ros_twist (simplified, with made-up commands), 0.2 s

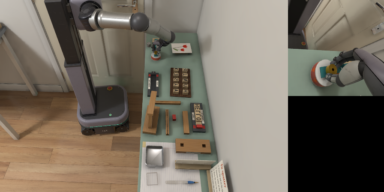R 442 -92 53, -1 -1 -100, -50 86 0, 19, tips 12 24 104, 20 55 105, 6 56 105, -8 34 49. Base. Camera 234 -1249 1075, 7 61 -79, 99 -11 0

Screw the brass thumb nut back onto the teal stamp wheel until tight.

twist: {linear: {x: 0.001, y: -0.007, z: -0.002}, angular: {x: -0.03, y: 0.02, z: -2.06}}
gripper: {position: 0.004}
thumb: {thumb_x: 0.000, thumb_y: 0.000, thumb_z: 0.000}
index: {index_x: 0.000, index_y: 0.000, index_z: 0.000}
middle: {middle_x: 0.000, middle_y: 0.000, middle_z: 0.000}
ring: {ring_x: 0.000, ring_y: 0.000, ring_z: 0.000}
cmd_vel: {linear: {x: 0.000, y: 0.000}, angular: {z: 0.00}}
